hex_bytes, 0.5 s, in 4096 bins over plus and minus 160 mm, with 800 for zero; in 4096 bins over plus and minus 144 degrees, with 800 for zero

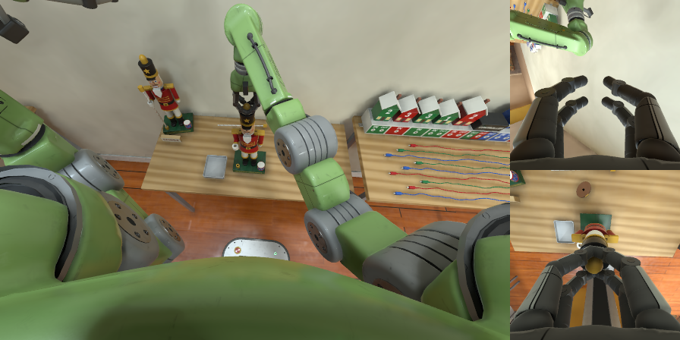R -27 507 480, -1 100 0, 100 1 -1, 0, tips 19 -5 146, 18 1 145, -18 3 145, -18 -3 145. L -203 107 356, 67 30 68, -66 -19 73, 22, tips 18 19 146, 18 -19 147, -18 -18 146, -18 19 147. Base. Camera 928, 0 90 43, 100 0 0

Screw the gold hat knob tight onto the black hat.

7FA7FC8077FF7FE764B318026AC8388009A585480098D853800666854800800800800800800D2C800800800800800800800800800800800800800800800
